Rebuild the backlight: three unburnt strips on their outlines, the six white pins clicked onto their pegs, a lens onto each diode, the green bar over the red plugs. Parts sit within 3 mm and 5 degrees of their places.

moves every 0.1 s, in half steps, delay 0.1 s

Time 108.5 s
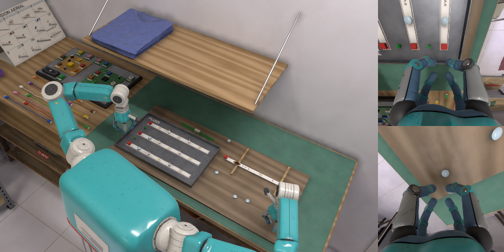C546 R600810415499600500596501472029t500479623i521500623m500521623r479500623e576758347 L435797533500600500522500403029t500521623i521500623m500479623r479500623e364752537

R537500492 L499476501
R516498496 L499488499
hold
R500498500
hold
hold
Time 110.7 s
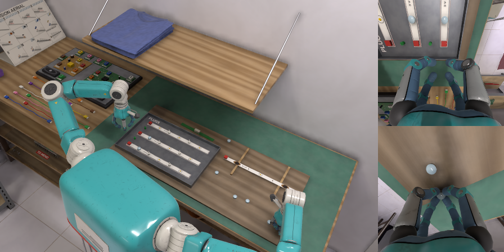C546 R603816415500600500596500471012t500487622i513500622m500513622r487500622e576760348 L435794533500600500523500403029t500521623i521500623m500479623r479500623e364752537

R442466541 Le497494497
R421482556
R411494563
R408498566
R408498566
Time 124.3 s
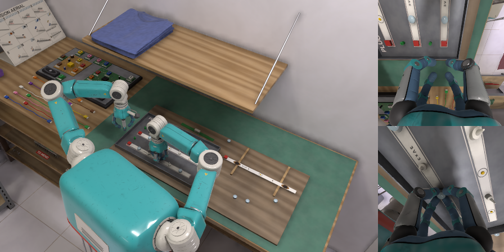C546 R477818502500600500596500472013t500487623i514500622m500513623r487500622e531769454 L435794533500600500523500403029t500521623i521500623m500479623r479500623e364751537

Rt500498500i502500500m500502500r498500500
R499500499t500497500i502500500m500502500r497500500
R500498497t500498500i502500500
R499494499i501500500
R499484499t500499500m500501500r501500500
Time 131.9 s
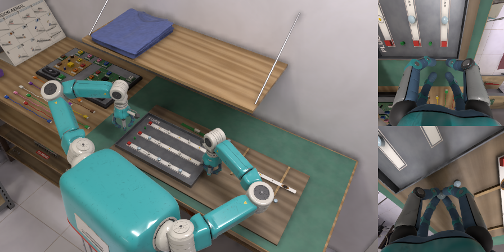C546 R532811483500600500596500472012t500488622i513500622m500513622r488500622e570769425 L435794533500600500523500403029t500521623i521500623m500479623r479500623e364751537

R430496566
R441496556
R457498541
R472498526
R484496515
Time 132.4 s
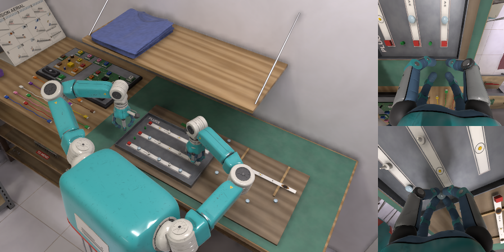C546 R517811498500600500596500472012t500488622i513500622m500513622r488500622e557768439 L435794533500600500523500403029t500521623i521500623m500479623r479500623e364751537

hold
R497498500
hold
hold
B500500505
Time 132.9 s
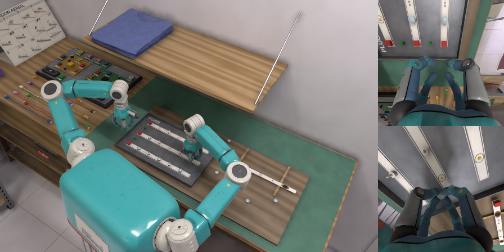C546 R516811499500600500596500472012t500488622i513500622m500513622r488500622e556768440 L435794533500600500522500403029t500521623i521500623m500479623r479500623e364751537

B500500519
B500500537
R496496498 L494496497 B500501550
B500503550
B500504541
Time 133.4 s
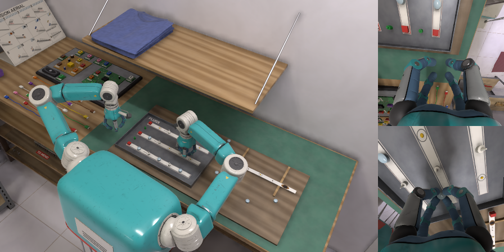C546 R506811507500600500599500484012t500488622i513500622m500513622r488500622e553768453 L421794529500600500535500406029t500521623i521500623m500479623r479500623e350751525

B500506524
L500498500
L501498499
R500496497
hold
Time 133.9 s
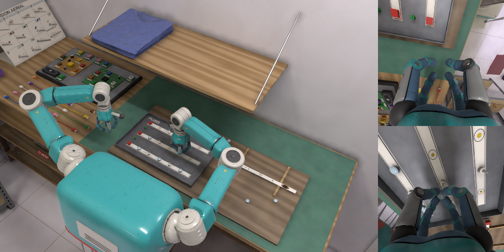C546 R502811509500600500599500488012t500488622i513500622m500513622r488500622e552768458 L417794528500600500539500408029t500521623i521500623m500479623r479500623e346751520

hold
L499496499
hold
hold
R497498500 B500500500
R491498505
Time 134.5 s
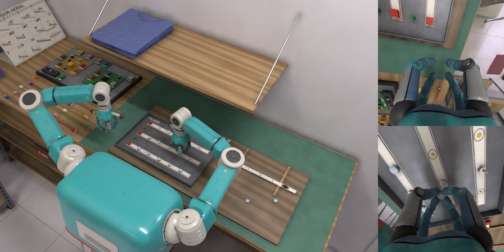C546 R502811509500600500599500488012t500488622i513500622m500513622r488500622e552768457 L417794528500600500539500408029t500521623i521500623m500479623r479500623e346751520

R483496511
R470496520
R461496529
R454496536
R454498536
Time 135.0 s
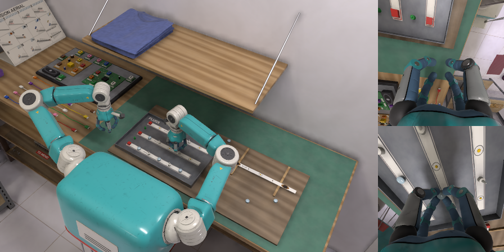C546 R495811515500600500599500488012t500488622i513500622m500513622r488500622e542767462 L417794528500600500539500408029t500521623i521500623m500479623r479500623e346751520

R464498526
R476498515
R489496505
R496496501
hold
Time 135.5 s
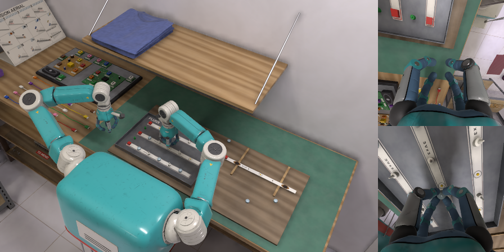C546 R488811520500600500599500488012t500488622i513500622m500513622r488500622e535766465 L417794528500600500539500408029t500521623i521500623m500479623r479500623e346751520

hold
hold
R500514500
R501528501
R500530500
R499522499t500506497i491499496m500491495r508499496
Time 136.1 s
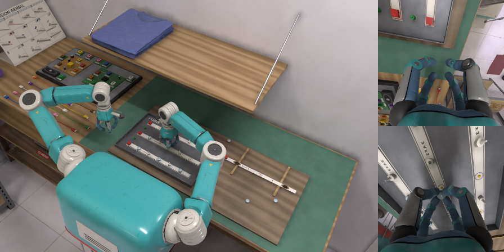C546 R489815520500600500599500488012t500488622i513500622m500513622r488500622e535768465 L417794529500600500539500408029t500521623i521500623m500479623r479500623e346751520

R499516499t500502499i497500499m500497499r503500499
R500508500t500499500i501500500m500501500r499500500
R500502500t500498500i502500500m500502500r498500500
Rt500498500i502500500m500502500r498500500
hold
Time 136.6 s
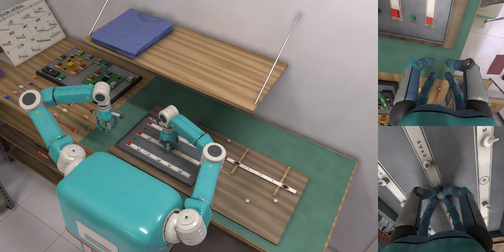C546 R489818520500600500599500488017t500486623i515500623m500515623r486500623e535770465 L417794528500600500539500408029t500521623i521500623m500479623r479500623e346751520

R499494499t500499500r499500500
R499484499t500498500m500501500r498500500
R499478499t500503500i497500500m500497500r503500500
R500482497i496500500m500496500
R500488497
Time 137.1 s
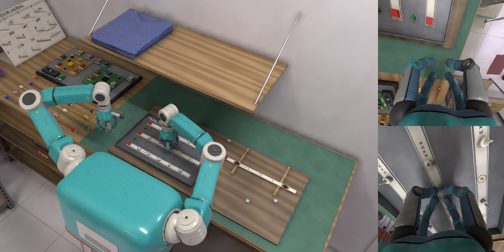C546 R488815520500600500599500488015t500487623i514500623m500515623r486500623e535768465 L417794528500600500539500408029t500521623i521500623m500479623r479500623e346751520

R500494500t500504500i496500500m500496500r504500500
R500500500t500504500i496500500m500496500r504500500
R499502499t500504500i496500500m500496500r504500500
R499502499t500504500i495500500m500495500r505500500
R499506499t500504500i495500500m500495500r505500500
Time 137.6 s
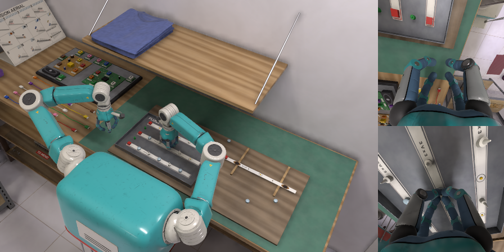C546 R489816520500600500599500488004t500492623i509500623m500509623r491500623e535768465 L417794528500600500539500408029t500521623i521500623m500479623r479500623e346751520

R499510499t500504500i495500500m500495500r505500500
R500514497t500504500i498500499m500498499r502500499
R500520497t500504497i493500496m500494496r507500496
R499520499t500506496i490500494m500490494r510500494
R499520499
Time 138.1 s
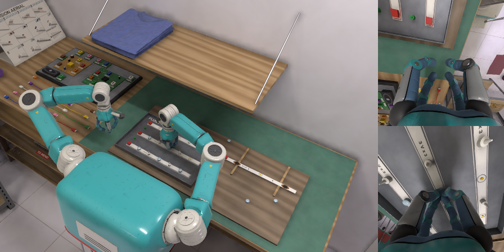C546 R489816520500600501599500488001t500494623i509500624m500509623r491500624e535769465 L417794528500600500539500408029t500521623i521500623m500479623r479500623e346751520

Rt500505497m500490495
R499520499
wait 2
R499506499
R502492496t500504497i490500495r510500495
R514474486t500500499i495500497m500496497r504500497
R530460471t500491500i506500499m500507499r494500499
R555468450t500486500i513500500m500514500r487500500
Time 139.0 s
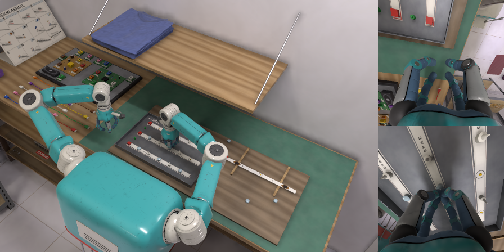C546 R492812517500600500599500488003t500492622i508500623m500508622r491500623e540767463 L417794528500600500539500408029t500521623i521500623m500479623r479500623e346751520

R577486435t500487501i513500501m500513501r487500501
R588496427i510500501
R587498426
R584498426i502500500r498500500
R584498426
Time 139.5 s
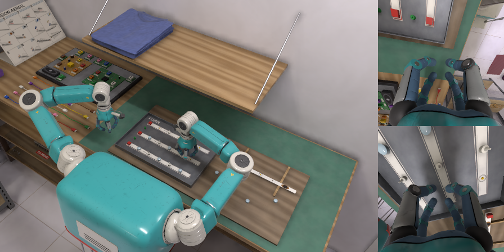C546 R514811499500600501599500488029t500479623i521500623m500521623r479500623e565768448 L417794528500600500539500408029t500521623i521500623m500479623r479500623e346751520

R585496427
R587498426
R587498426
R587498426
R584498426
